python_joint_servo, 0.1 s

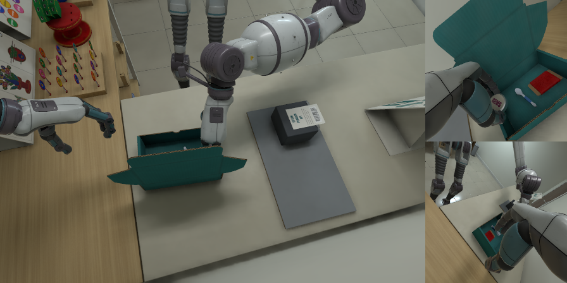R joints 93 37 -83 61 122 -87 -107, 788 -223 1054, 13 10 -99, -57 82 1, 77, tips 21 9 153, 29 106 155, 6 107 154. L joints 61 34 -61 102 27 -80 60, 733 84 933, 0 -1 -100, -100 -4 0, 43, tips 21 -21 153, 30 -85 155, 6 -83 154. Torso joints 546. Base. Camera 1036 75 1633, -40 2 -92, -4 100 4
right.servo_j([1.624, 0.645, -1.456, 1.056, 2.126, -1.526, -1.862])
right.gripper.move(0.077)
right.move_thumb(0.021, 0.009, 0.153)
right.move_index(0.029, 0.106, 0.155)
right.move_middle(0.006, 0.107, 0.154)
left.servo_j([1.072, 0.590, -1.063, 1.777, 0.468, -1.388, 1.039])
left.gripper.move(0.043)
left.move_thumb(0.021, -0.021, 0.153)
left.move_index(0.030, -0.085, 0.155)
left.move_middle(0.006, -0.083, 0.154)
torso.move(0.546)
base.move(0.000, 0.000, 0.000)

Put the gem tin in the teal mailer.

right.servo_j([1.626, 0.647, -1.455, 1.061, 2.125, -1.525, -1.859])
left.servo_j([1.045, 0.527, -1.085, 1.689, 0.404, -1.347, 1.060])
left.gripper.move(0.028)
left.move_thumb(0.023, -0.036, 0.151)
left.move_index(0.029, -0.074, 0.153)
left.move_middle(0.006, -0.079, 0.153)
